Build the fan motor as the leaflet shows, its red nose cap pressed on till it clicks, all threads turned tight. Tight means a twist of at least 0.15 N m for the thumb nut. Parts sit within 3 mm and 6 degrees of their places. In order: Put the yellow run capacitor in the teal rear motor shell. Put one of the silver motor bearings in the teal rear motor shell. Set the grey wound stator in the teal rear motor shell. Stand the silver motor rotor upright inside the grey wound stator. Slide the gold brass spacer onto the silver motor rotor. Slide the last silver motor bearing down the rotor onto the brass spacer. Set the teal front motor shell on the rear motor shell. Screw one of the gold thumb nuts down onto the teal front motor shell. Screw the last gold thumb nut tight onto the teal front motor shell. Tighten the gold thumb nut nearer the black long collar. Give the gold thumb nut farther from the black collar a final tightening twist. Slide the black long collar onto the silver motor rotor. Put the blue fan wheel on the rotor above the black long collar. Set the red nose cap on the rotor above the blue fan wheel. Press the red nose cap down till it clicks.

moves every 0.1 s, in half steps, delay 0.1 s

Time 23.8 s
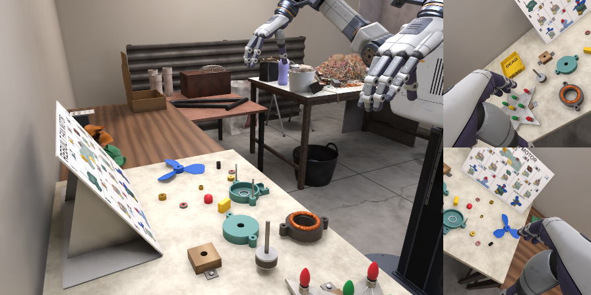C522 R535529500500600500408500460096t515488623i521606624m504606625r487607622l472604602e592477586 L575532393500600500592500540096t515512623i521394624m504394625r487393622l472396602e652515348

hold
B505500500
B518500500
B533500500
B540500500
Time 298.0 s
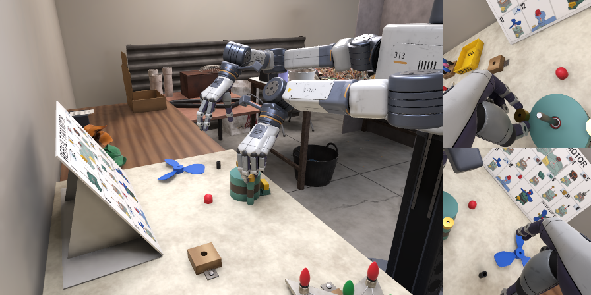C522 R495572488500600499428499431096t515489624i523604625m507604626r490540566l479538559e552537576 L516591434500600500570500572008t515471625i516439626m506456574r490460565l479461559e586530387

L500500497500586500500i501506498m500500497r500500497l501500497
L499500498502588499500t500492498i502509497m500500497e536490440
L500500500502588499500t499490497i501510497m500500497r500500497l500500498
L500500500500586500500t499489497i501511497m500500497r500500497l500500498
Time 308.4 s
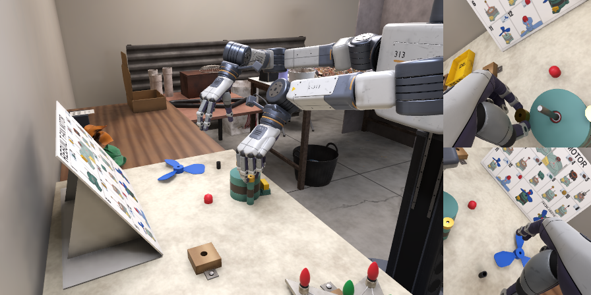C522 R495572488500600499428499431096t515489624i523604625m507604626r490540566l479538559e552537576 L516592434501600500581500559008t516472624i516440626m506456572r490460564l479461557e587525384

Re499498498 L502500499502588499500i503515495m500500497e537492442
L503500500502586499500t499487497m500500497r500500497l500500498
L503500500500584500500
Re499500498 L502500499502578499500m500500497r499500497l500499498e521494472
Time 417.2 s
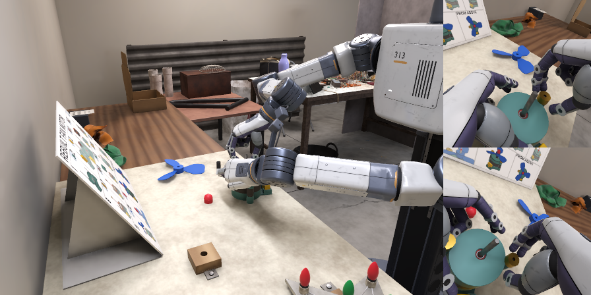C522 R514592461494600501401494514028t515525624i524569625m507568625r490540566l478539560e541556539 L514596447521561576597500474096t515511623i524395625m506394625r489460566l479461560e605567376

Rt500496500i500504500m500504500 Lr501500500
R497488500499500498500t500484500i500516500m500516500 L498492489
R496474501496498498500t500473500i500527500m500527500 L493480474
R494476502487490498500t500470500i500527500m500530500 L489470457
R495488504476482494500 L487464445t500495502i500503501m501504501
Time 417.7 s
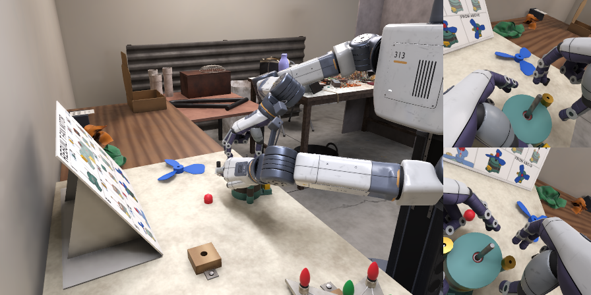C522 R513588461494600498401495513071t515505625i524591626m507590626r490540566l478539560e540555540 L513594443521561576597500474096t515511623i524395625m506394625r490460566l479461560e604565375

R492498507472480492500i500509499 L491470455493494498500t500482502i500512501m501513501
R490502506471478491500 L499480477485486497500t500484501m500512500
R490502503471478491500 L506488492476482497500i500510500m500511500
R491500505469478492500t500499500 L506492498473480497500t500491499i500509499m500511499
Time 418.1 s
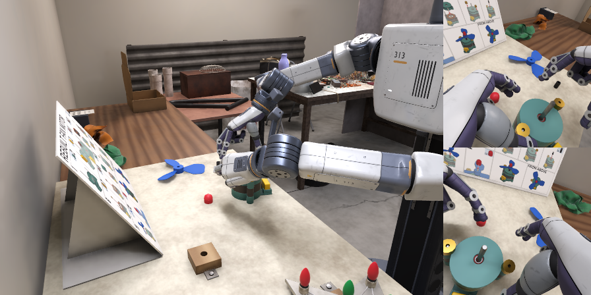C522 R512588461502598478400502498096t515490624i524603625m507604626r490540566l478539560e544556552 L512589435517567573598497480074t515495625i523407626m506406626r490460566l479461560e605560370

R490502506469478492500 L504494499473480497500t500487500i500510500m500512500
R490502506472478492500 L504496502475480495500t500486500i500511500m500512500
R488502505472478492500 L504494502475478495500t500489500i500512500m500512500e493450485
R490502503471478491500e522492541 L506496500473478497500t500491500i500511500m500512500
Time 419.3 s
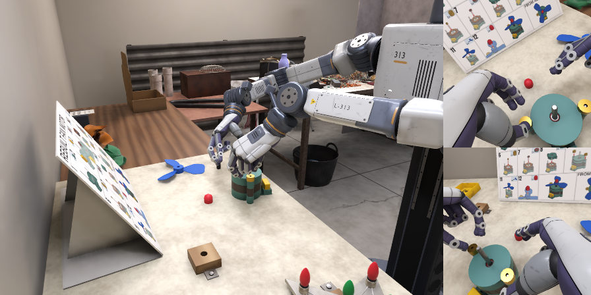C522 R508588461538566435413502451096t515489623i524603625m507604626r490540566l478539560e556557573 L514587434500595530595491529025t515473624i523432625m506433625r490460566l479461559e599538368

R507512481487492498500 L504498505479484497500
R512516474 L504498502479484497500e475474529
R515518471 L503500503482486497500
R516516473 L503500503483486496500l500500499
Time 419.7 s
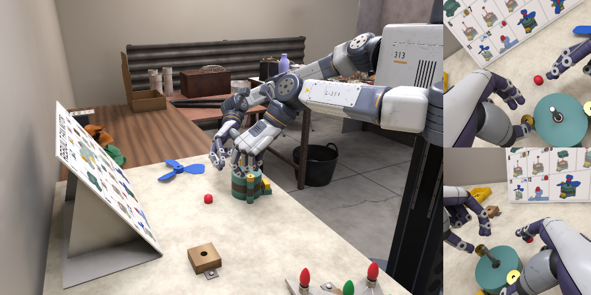C522 R509591456542560432415499447096t515489623i524603625m507604626r490540566l478539560e557562570 L515586434499599515591495541027t515474625i523432626m506432626r490460566l479461560e594534373

R516514476 L503502503485488497500
R514514477 L503502503486490499500
R513514481 L504504505490492498500
R511512482 L504506505493494498500
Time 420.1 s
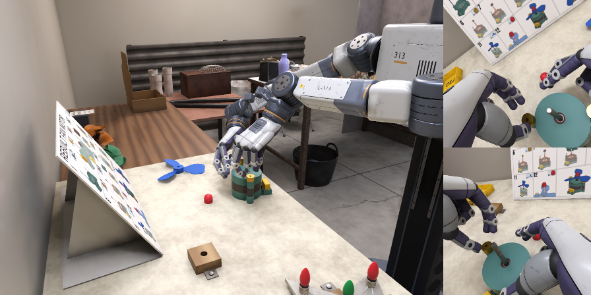C522 R512594451542560432415500447096t515489623i524603625m507604626r490540566l478539560e556564567 L516587435499600504587498549028t515474625i523431626m506432626r490460566l478461559e590531379

R510510487e495500494 L501506504494496500500
R508510488 L501504502494496500500
R503506495 L501502502
hold
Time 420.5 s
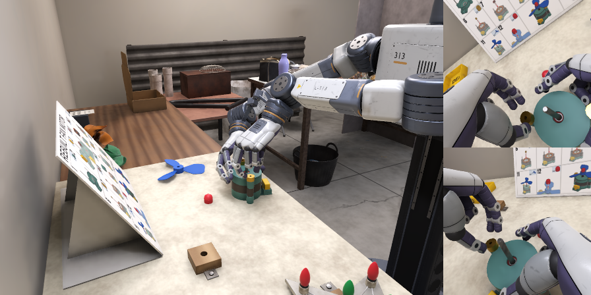C522 R514596448542560432415499447096t515489623i524603625m507604626r490540565l478539560e555564566 L516588435500600500585500552028t515474625i523431626m506432626r490460566l478461559e589531382

R503502497
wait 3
Rr500500501
L502500499
hold
Rr500500502
hold
hold
Rt500503501i500499500m500498500
Rt500507501i500497500m500496500r500501500
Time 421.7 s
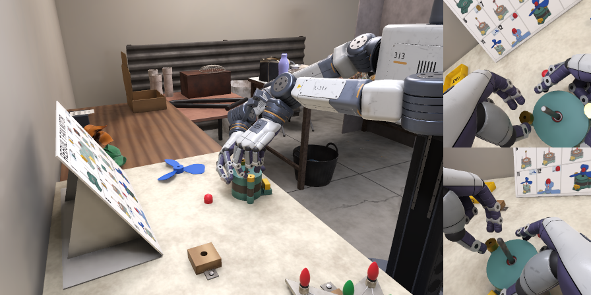C522 R514597448542560432415499447096t515489624i524603625m507604626r490540566l478539560e555565566 L516588435500600500585500552028t515474625i523431626m506432626r490460566l478461559e589531382

Ri500498500m500496500
Rt500505500i500501499m500496500
Rt500504500m500495500r500500501
Rt500499500i500508498
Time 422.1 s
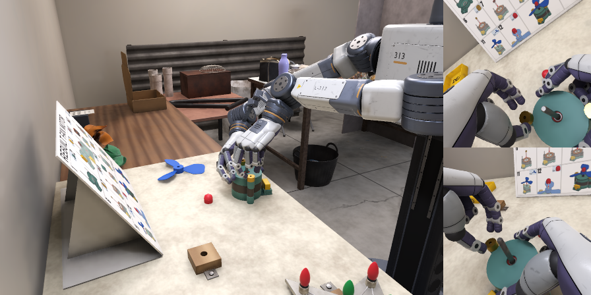C522 R514597448542560432415499447086t515496625i523596627m507600625r490541565l478539560e555565566 L516588435500600500585500552028t515474625i523431626m506432626r490460566l478461559e589531382

Rm500495500
Rm500495500
Rm500495500
Rm500500499
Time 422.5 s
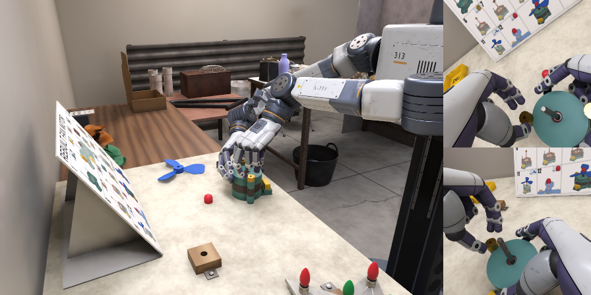C522 R514597448542560432415499447088t515495625i523603625m506594625r490541566l478539560e555565566 L516588435500600500585500552028t515474625i523431626m506432626r490460566l478461559e589531382

Rt500507501i500497501m500497500r500500499l500500499
Rt500517502i500493502m500493500r500500497l501500497
Rt501525501i500489503m500488499
Rt501523501i500491502r500500497l501501497
Ri500494501m500487499r500500497l501501497
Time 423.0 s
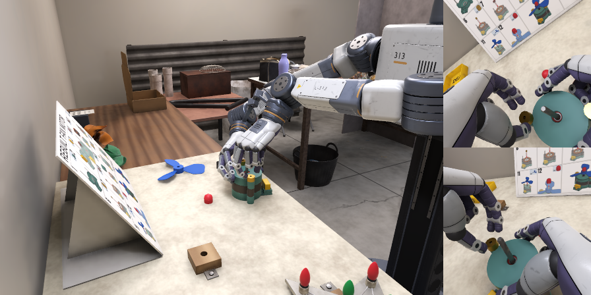C522 R515597448542560432415499447080t515500625i523597627m506593625r490541564l479539557e555565566 L516588435500600500585500552028t515474625i523431626m506432626r490460566l478461559e589531382

hold
Rr500500497l500500498
R499498498500500500500i500497500l500500498
hold
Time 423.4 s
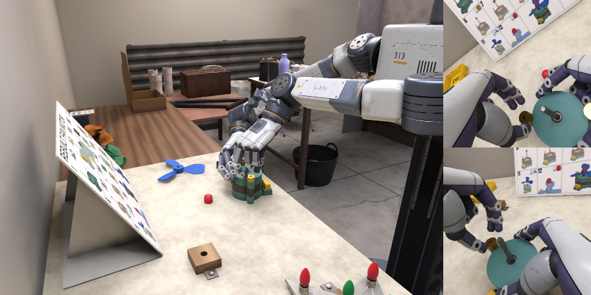C522 R514597448543560432416499446079t515499625i523594627m506592625r490541561l479540554e555565566 L516588435500600500585500552028t515474625i523431626m506432626r490460566l478461559e589531382

Rr500501497l500501498
hold
L500508500
R500500500i500498501r500501497l500501499 L503522500
L504526502t500494500i500506500m500506500
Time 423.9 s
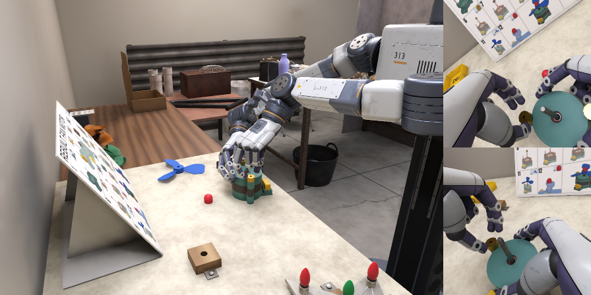C522 R514597448543560432416499446079t515499625i523594627m506592625r490542559l479541552e555565566 L516588435500600500585500552028t515474625i523431626m506432626r490460566l478461559e589532382

L503514500
Lt500494500i500507500m500506500
Lt500494500i500507500m500506500
Lt500499499i500507499m500501499
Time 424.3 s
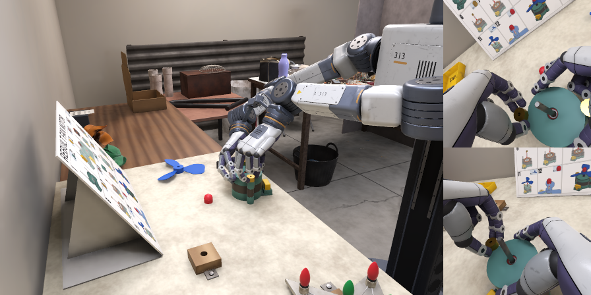C522 R514597448542560432416499446079t516499625i523595627m506592625r490544557l478542551e555565566 L517591435500600500585500552018t515470625i524438626m506437626r490460566l478461559e589533382

Lt500494498i500504499m500504498r500500499
Lt501481494i498508497m499509496r500500498l501500498
Lt502474491i498510496m499512495r500500497
Lt502476491r500500497l501500497
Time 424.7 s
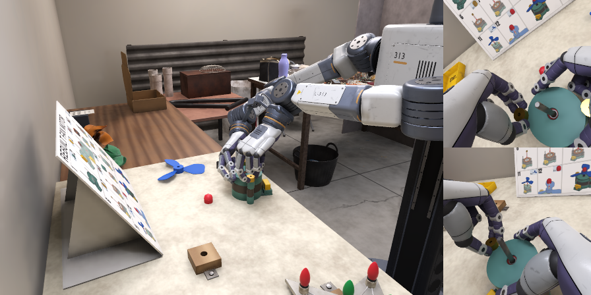C522 R514597448542560432416499446079t516500625i523595627m506592625r490544557l478542551e555565566 L517592435500600500585500552014t515468625i524441626m506438625r490460565l479461558e589533382

Li498511495r500500497
Rt499522500 Li498511496r500500497l500500498
Lm500512495r500500497l500500498
hold
Lr500500497l500499498
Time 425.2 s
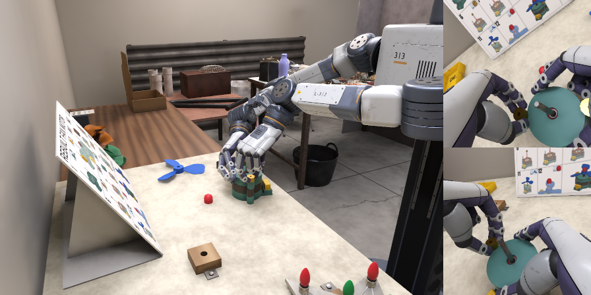C522 R514597448542560432416499446079t515500625i523595627m506592625r490544557l478542551e555565566 L517592435500600500585500552013t515468624i524441625m506438625r490460560l479461555e589533382

L499500498500504500500
L500500500500520500500t502477492r500499498l500499498
L500500500500534500500e513494475
L500500500500542500500
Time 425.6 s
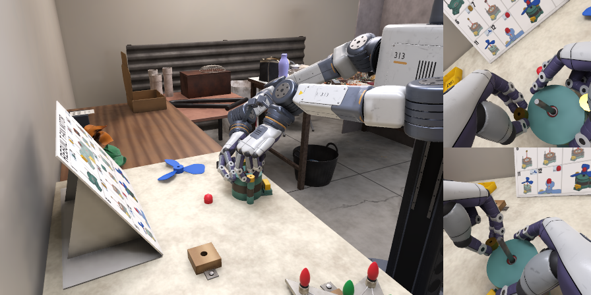C522 R514597448542560432416499446079t515500625i523595627m506592625r490544557l478542551e555565566 L517592435500600500590500544013t516468624i525441626m507439625r491460558l479459552e589533380

L500500500500544500500t501476491i497512495r499499499l500499499
L500500500503544500500t500473490i497514495m499512495
L500500503503544500500t499470487i497516493m499512494l500499499e519494470
L501500504500544500500t497469486i497518493m499512494r500499499
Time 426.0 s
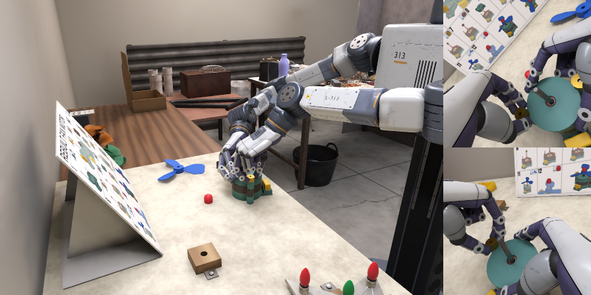C522 R514597448542560432415499447079t515500625i523595627m506592625r490544557l478542551e555565566 L517592435500600500599500514012t521467625i524439626m506441625r490459557l478458551e593533374

L501500504500542500500t495469486
R500500500500500500500 L498500501500490500500t492470487m500510495r500498499
Li498519493
Lt490470487m501509496
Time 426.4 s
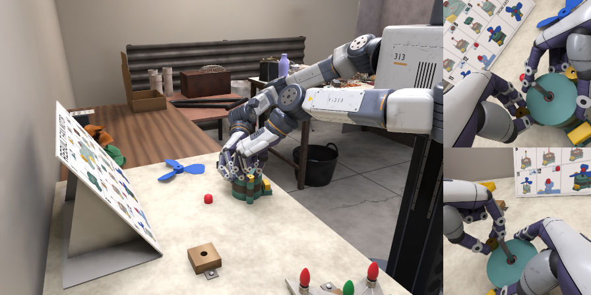C522 R514597448542560432415499447079t515500625i523595627m506592625r490543556l478542551e555565566 L517592434500600499600500505011t522467624i524439626m505443624r490457556l478458551e595532371

Li497519492
hold
Lt490470486
Rt499512501i500498500m500493500 Lt494483494i498511496m500506497
Rt500501500i500499500m500499500 Lt500498500i499500500m500501500
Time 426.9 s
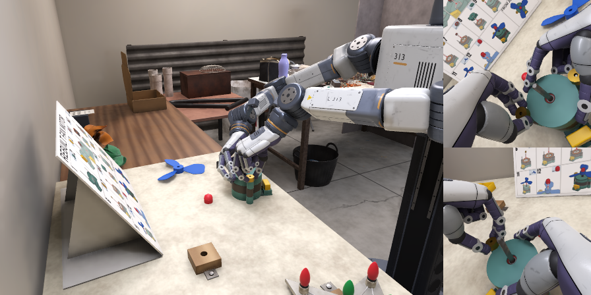C522 R514597448542560432415499447079t515500625i523595627m506593625r490543556l478542551e555565566 L516591435500600499600500507011t521467624i525439626m506442625r490457556l478458551e594532372

Rt500498500i500502500m500502500 Lt500502500i499497500m500498500
Rt500496500m500504500 Lt500504500i499495500m500496500
R500500500t500493499i500503499m500512500r500499502l500499501 Lt498507500i500492500m500491500r500501502l500501501
Rt500493498i500506498m500511500r500498503 Lt495507500i500493500m501491500r500502504l500502504
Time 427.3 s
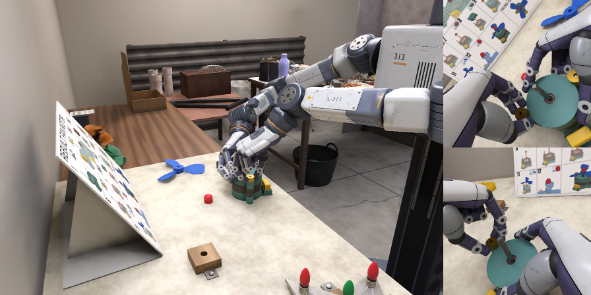C522 R514597448542560432415499447084t515497625i523597627m506595625r490543556l478542551e555565566 L516591435500600500600500506017t522470625i524436626m505439625r490457556l478458551e594532372

Rt500495499i500509497m500507500r500497504l501498505 Lt495504499i500495499m501494500r500503505l501503504
Rt500497499i501511496r500497504l501499504 Lt496501499i500500499m501498500r500501506l501501505
Ri501508498r500497505 Lt498499500
Rt500499500r500499505l500500502 Li500502500r500500504l500500503
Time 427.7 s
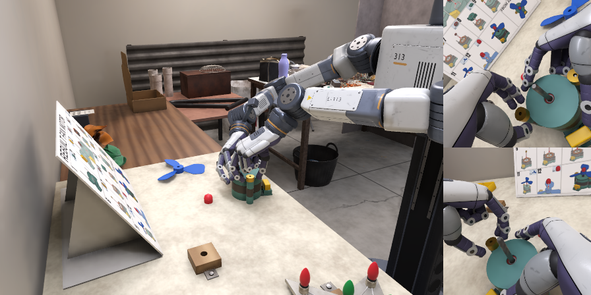C522 R514597448542560432415499447096t515490623i523601626m506606625r490540561l479539555e555565566 L516592435500600500600500506030t517476624i524430625m506431625r490460561l479461556e594532372

Ri500502499r500500504 Lt499499500
Rl500500502 Lr500500502l500500502
Rr500501501l500500502 Lr500500501
hold
R497496505r500501501 L500490500t500501500i500499500
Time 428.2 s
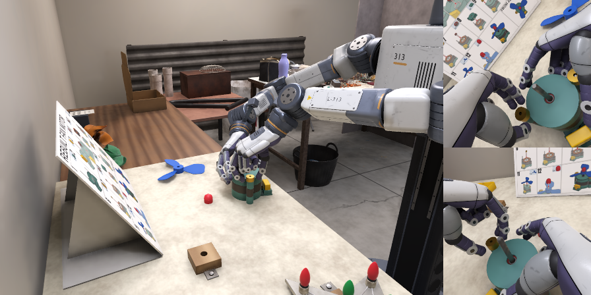C522 R514597448542560432415499447096t515488623i524605624m506606625r490539566l478539558e555565566 L516592435500600500600500506028t515474624i524432625m507431625r490460566l478461559e594532372

R489486518r500501501 L497468500
R479476534r500501500l501500501 L480460501500506500500t500503500i500497500m500498500
R468470551 L449474505500514500500e486482520
R463474561503500503500r500500499 L426492509500520500500
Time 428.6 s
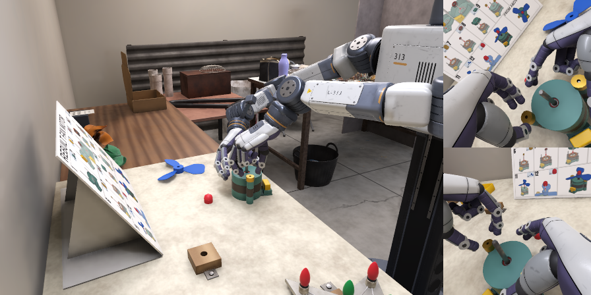C522 R512594452542560432415499447096t515489623i524605624m506606625r490540567l479539559e556564568 L515586435500600500600500505030t515476624i524431625m507431625r490460566l478461559e594530372

R466482556509498508500e504472523 L419506507500522500500
R471488549519496513500 L423516506501522502500
R478496545526496518500 L436526505501520502500
R483500541531496521500 L449536505501516502500
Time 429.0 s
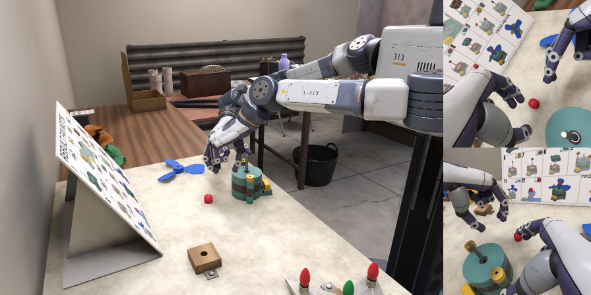C522 R505590464540567437416499446096t515489623i524605624m506606625r490540566l479539560e557558573 L499587436500600500599500489033t515477624i524429625m507429625r490460566l478461559e588531382

R481500543532496522500 L459540504501510502500
R481502543532496522500 L470540502500506500500
R483502544531496524500 L483536502
R484504543531494524500 L493528501
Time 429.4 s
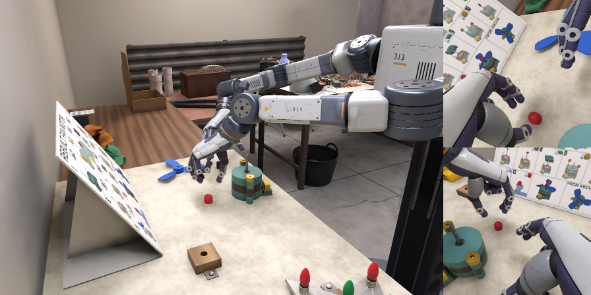C522 R501591474529585456418498443096t515489623i524605624m506606625r490540566l479539560e556552576 L489595437501600501598499480033t515478624i524429625m507429625r490460566l478461559e585537391

R483504544532494522500 L498524501
R483502541531496521500 L500520500
R484504540530496519500 L499516498
R486504530523496517500 L499510498
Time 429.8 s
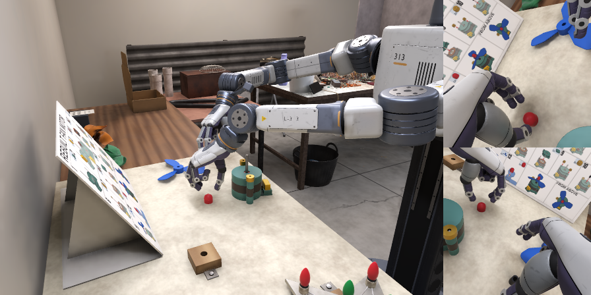C522 R496592484515596478420499440096t515489623i524605624m506606625r490540566l479539560e556548578 L489600437500600501598500480033t515478624i524429625m507429625r490460566l478461559e584540393

R493502517
R498500504504500502500
hold
R500500497500500500500
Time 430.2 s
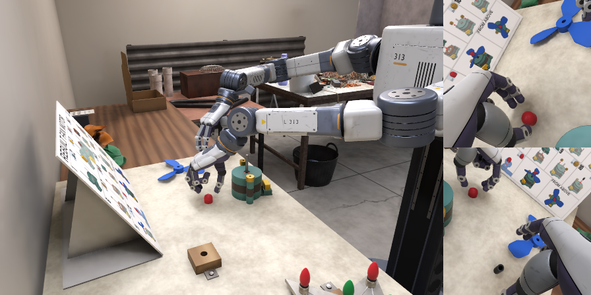C522 R494592489508599488421499438096t515489623i524605624m506606625r490540566l479539560e556547578 L488601437500600501598500480033t515478624i524429625m507429625r490460566l478461559e585541394

Rm500499500
Ri498500500m499488501
Ri495500500m498457488
Rt500499500i493500500m499443463
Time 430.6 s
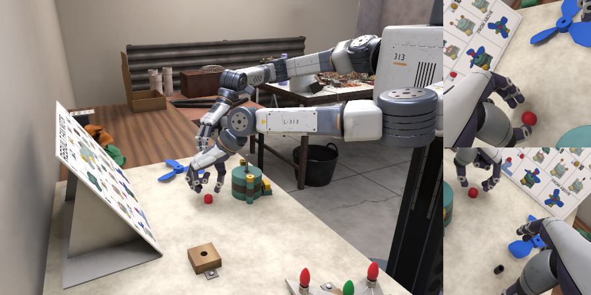C522 R494592489508599488421499438096t515489623i522605624m505597626r490540566l479539560e556547578 L488601437500600501598500480033t515478624i524429625m507429625r490460566l478461559e585541394

Ri494500500m501458455
Rm501482467
Rm501496487
Rm501499493
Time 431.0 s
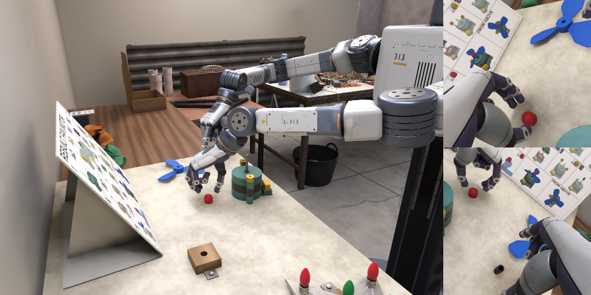C522 R494592489508599488421499438071t515488623i516604624m506544580r490540566l479539560e556547578 L488601437500600501598500480033t515478624i524429625m507429625r490460566l478461559e585541394

hold
Rt500506501i500497501m500500497
Rt500516501i500488501 L500512500
Rt500515501 L498528501
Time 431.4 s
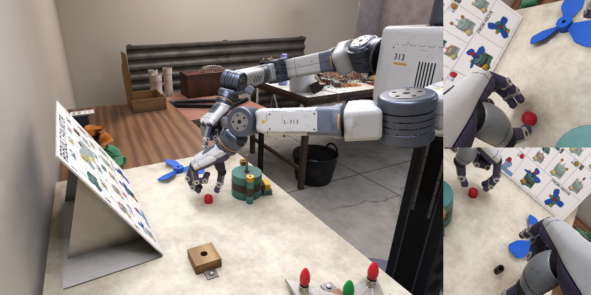C522 R494592489508599488421499438066t515492624i516602625m506544575r490540566l479539560e556547578 L488601437500600501598500480033t515478624i524429625m507429625r490460566l478461559e585541394

Rt500513500i500489500 L500534503
Rt499513500i499490500 L501532502
Rt499514500i499489500 L500520500
Rt500513500i500490500 L500508500
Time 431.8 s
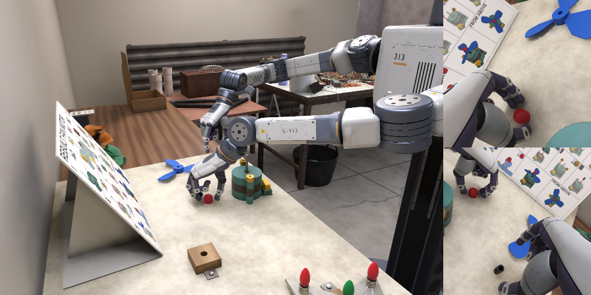C522 R494592489508599488421499438039t515511624i515585626m506544574r490540566l479539560e556547578 L488608437501600501598500480033t515478624i524429625m507429625r490460566l478461559e585544395

Rt500510500i500489500
Rt500508500i500488500 Lt500497500i500502500m500503500
Rt500498500i500497500 Lt500495500i500504500m500505500
Rt501505499i501493499m500500499r500500499l500500499
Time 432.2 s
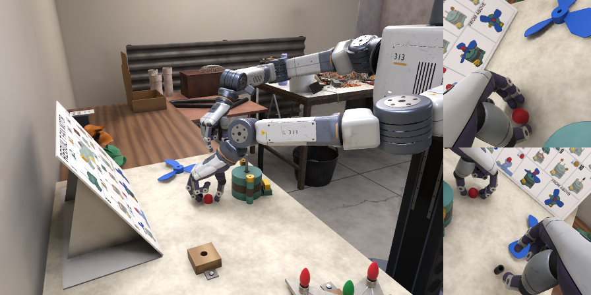C522 R494592489508599488421499438019t515523624i515572626m506543574r490540566l479539560e556547578 L488608438500600501598500480031t515476624i524430625m507431625r490460566l478461559e585545396

Rt500503500i500495500m500501500r500499500l500499500 Lt500496500i500504500m500505500
Rt500504500m500500501 Lt500497500i500504500m500505500
Rt500501500i500498500m500500501r500500501 Lt500497500i500504500m500505500
Rt500501500i500499500 Lt500501500i500504500m499500500
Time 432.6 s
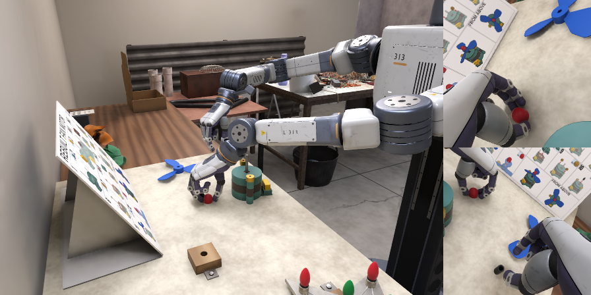C522 R494592489508599488421499438015t515526624i515567626m506544574r490540566l479539560e556547578 L488608438500600501598500480021t515472624i524435625m507437625r490460566l478461559e585545396

Rt500501500 Li500504500m500499500
Li500504500
Li500504500
Li500505500
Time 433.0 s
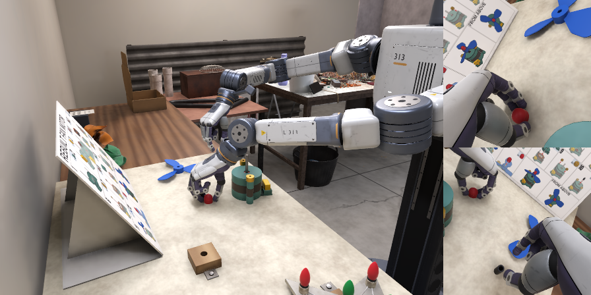C522 R494592489508599488421499438014t515526624i515567626m506544575r490540566l479538560e556547578 L488608437500600501598500480020t515473624i524440625m507436625r490460566l478461559e585545396

Lt500499500i499500500m500501500
Lt500494499i499501499m500503499r500500499l501500499
Lt500492499i499501499r500500497l501500497
Li500503499m500503499
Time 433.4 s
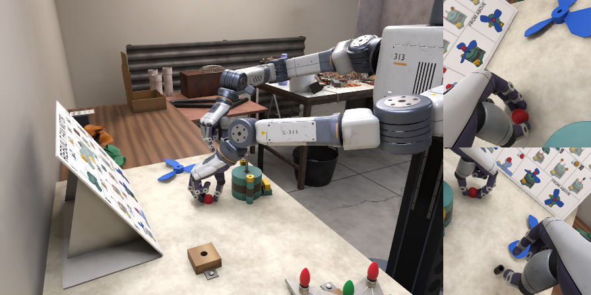C522 R494592489508599488421499438014t515526624i515567626m506544575r490540566l479538560e556547578 L488608437500600501598500480018t515472624i523441625m507437625r490460565l479461559e585545396

Lt501493498i500504499m499504498r500500497l500500497
Lt501492498i499505499m499505498r500500497
Lt501491498l501499498
Lt501491498i499504499m500506499r500500497l501499498
